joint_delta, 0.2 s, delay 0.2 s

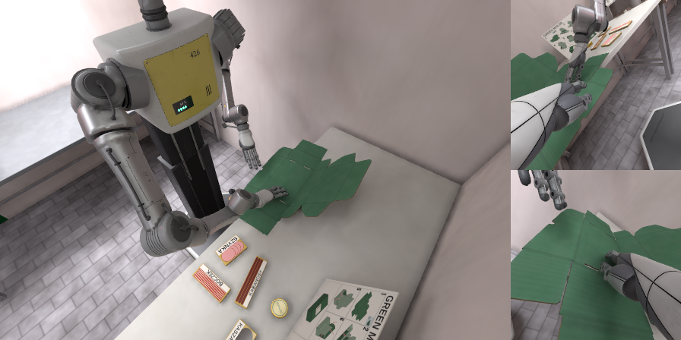R joints 48 22 -116 86 -30 -18 88, 351 83 778, 3 12 -99, 18 98 12, 37, tips 31 106 98, 29 154 105, 5 164 112, -19 155 107. L joints -54 38 -36 113 -51 -10 55, 105 222 821, 7 -4 -100, -89 46 -8, 40, tips 30 -105 101, 29 -155 104, 5 -166 110, -18 -153 110. Torso joints 920. Base. Camera 725 -344 1723, -45 45 -77, 75 66 -5

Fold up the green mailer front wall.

R544567443629530398526493t500498503i500500500m500488511r499501499 L547652393651564340505499t500499500i500500500m500500501r500497496 B500500500
